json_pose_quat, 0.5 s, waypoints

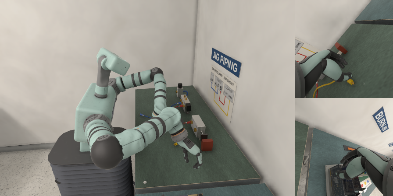R 491 -366 213, -1 0 -100, 71 -70 -1, 25, tips 13 20 105, 17 58 105, 3 58 105. L 498 -58 83, 0 0 -100, -100 4 0, 25, tips 13 -21 104, 18 -58 105, 3 -58 105. Base. Camera 315 -907 781, 2 90 -44, 100 -5 -5
{"right": {"position": [0.491, -0.366, 0.213], "rotation": [0.002, -0.922, -0.387, 0.002], "gripper": 0.025, "thumb": [0.013, 0.020, 0.105], "index": [0.017, 0.058, 0.105], "middle": [0.003, 0.058, 0.105]}, "left": {"position": [0.498, -0.058, 0.083], "rotation": [0.001, 0.692, -0.722, 0.001], "gripper": 0.025, "thumb": [0.013, -0.021, 0.104], "index": [0.018, -0.058, 0.105], "middle": [0.003, -0.058, 0.105]}, "base": [0.000, 0.000, 0.000]}

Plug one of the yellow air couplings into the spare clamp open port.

{"right": {"position": [0.491, -0.364, 0.214], "rotation": [0.001, -0.922, -0.387, 0.002], "gripper": 0.024, "thumb": [0.012, 0.021, 0.104], "index": [0.018, 0.058, 0.105], "middle": [0.004, 0.058, 0.106]}, "left": {"position": [0.498, -0.026, 0.083], "rotation": [-0.001, 0.417, -0.909, 0.003], "middle": [0.004, -0.058, 0.105]}}
